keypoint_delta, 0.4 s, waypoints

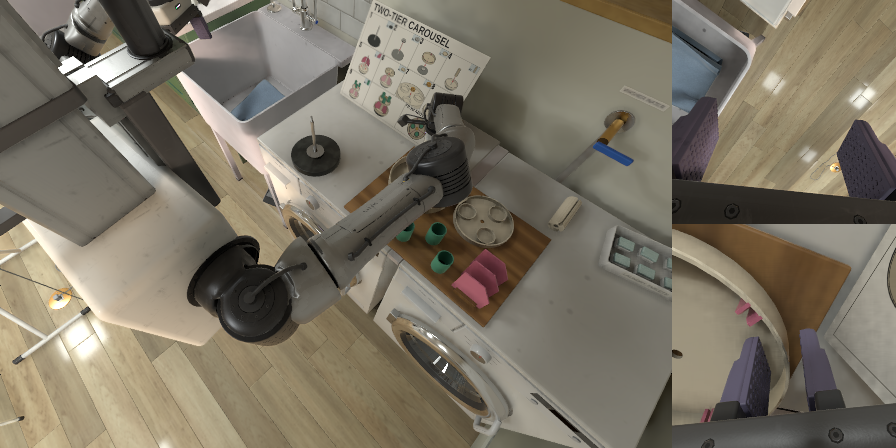R 271 727 629, 0 100 0, 28 0 96, 27. L -369 451 750, 20 98 -7, -35 0 -94, 94. Base. Camera 770, -2 88 47, 100 2 0

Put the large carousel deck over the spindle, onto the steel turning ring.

R501516500498500500498500500 L500500500 B500500500
